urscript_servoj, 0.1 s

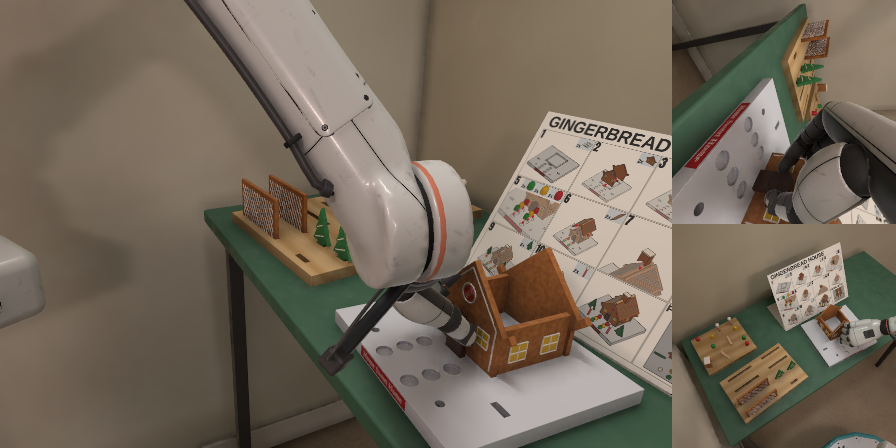R joints 67 43 99 49 71 148, 479 -478 844, 60 -34 -72, 49 87 0, 13, tips 21 43 176, 22 91 178, 10 64 89, -14 60 80, -31 59 72. Torso joints 523. Base. Camera -33 -681 1181, 74 55 -37, 61 -80 3
servoj([1.1777, 0.7478, 1.7209, 0.8621, 1.2415, 2.5838])
rq_move(230)
set_thumb([0.021, 0.043, 0.176])
set_index([0.022, 0.091, 0.178])
set_middle([0.010, 0.064, 0.089])
set_ring([-0.014, 0.060, 0.080])
set_little([-0.031, 0.059, 0.072])
set_torso([0.523])
set_base([0.000, 0.000, 0.0000])

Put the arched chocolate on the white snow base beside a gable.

servoj([1.1785, 0.7571, 1.7195, 0.8675, 1.2374, 2.5748])
rq_move(255)
set_thumb([0.023, 0.055, 0.173])
set_index([0.023, 0.078, 0.175])
set_middle([0.010, 0.064, 0.090])
set_ring([-0.015, 0.061, 0.079])
